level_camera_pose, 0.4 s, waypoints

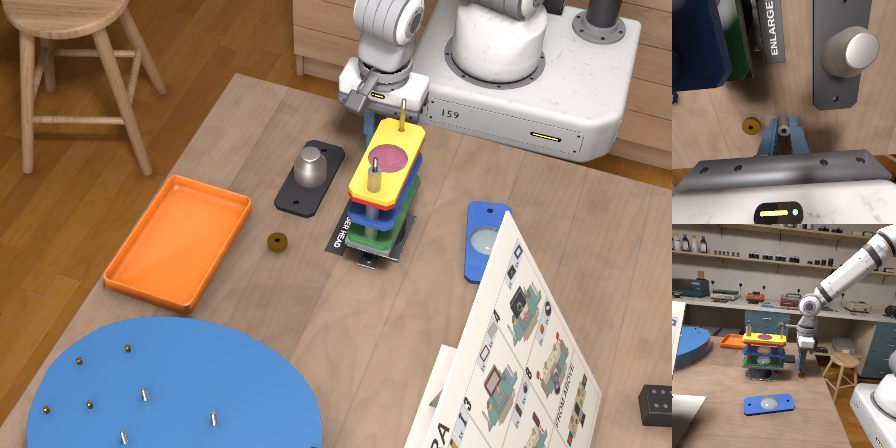R 76 988 981, 0 100 -1, -93 0 36, 15. Camera 1011, 1 76 64, 100 -2 0
R519747495500600499407500536015

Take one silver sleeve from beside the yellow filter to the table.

R519747495500600499407500536032
